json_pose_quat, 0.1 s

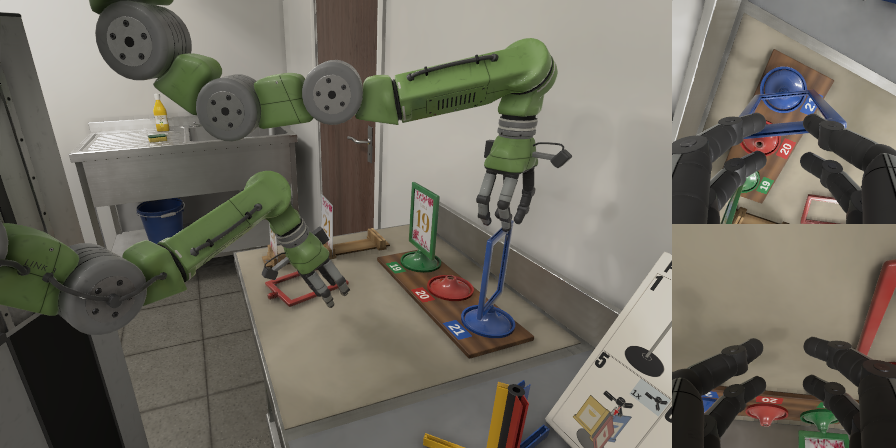R 364 258 71, 37 26 -90, -65 75 -5, 33, tips 18 -24 146, 18 24 146, -18 24 147, -18 -24 146. L 683 293 243, 0 0 -100, -56 -83 1, 30, tips 19 23 147, 18 -23 147, -18 -23 147, -18 23 146. Base. Camera 540 -463 541, -20 90 -40, 98 21 -2
{"right": {"position": [0.364, 0.258, 0.071], "rotation": [0.222, -0.346, 0.910, 0.056], "gripper": 0.033, "thumb": [0.018, -0.024, 0.146], "index": [0.018, 0.024, 0.146], "middle": [-0.018, 0.024, 0.147], "ring": [-0.018, -0.024, 0.146]}, "left": {"position": [0.683, 0.293, 0.243], "rotation": [0.002, 0.956, -0.293, -0.002], "gripper": 0.030, "thumb": [0.019, 0.023, 0.147], "index": [0.018, -0.023, 0.147], "middle": [-0.018, -0.023, 0.147], "ring": [-0.018, 0.023, 0.146]}, "base": [0.000, 0.000, 0.000]}

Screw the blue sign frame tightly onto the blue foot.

{"right": {"position": [0.337, 0.280, 0.060], "rotation": [0.138, -0.372, 0.917, 0.037], "index": [0.018, 0.025, 0.146]}, "left": {"position": [0.683, 0.294, 0.243], "rotation": [0.003, 0.999, -0.049, -0.002], "ring": [-0.018, 0.023, 0.147]}}
